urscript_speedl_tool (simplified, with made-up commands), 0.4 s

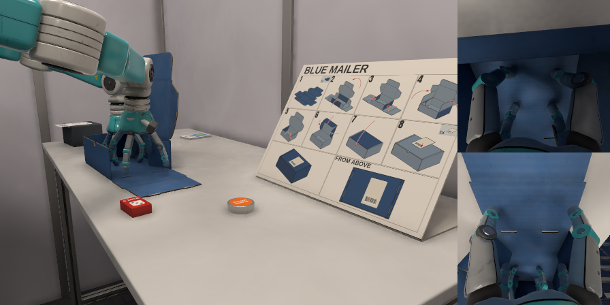R -229 201 872, -8 99 13, -98 -10 16, 126, tips 0 -72 123, 72 0 123, 0 74 122, -73 0 123. L -303 229 1012, 0 100 0, 24 0 97, 75, tips 0 44 123, 44 0 123, 0 -44 123, -44 0 123. Base. Camera 244, 0 21 98, 100 2 0

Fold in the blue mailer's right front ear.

right: speedl(in_tool([0.082, -0.112, -0.022, 0.00, 0.00, 0.00]), a=5)
right: rq_move(1)
right: set_thumb([0.000, 0.000, 0.000])
right: set_index([0.000, 0.000, 0.000])
right: set_middle([0.000, -0.003, 0.003])
right: set_ring([0.000, 0.000, 0.000])
left: speedl(in_tool([0.000, 0.000, 0.000, 0.00, 0.00, 0.00]), a=5)
left: rq_move(87)
left: set_thumb([0.000, 0.000, 0.000])
left: set_index([0.000, 0.000, 0.000])
left: set_middle([0.000, 0.000, 0.000])
left: set_ring([0.003, 0.000, -0.002])
set_base([0.000, 0.000, 0.000])
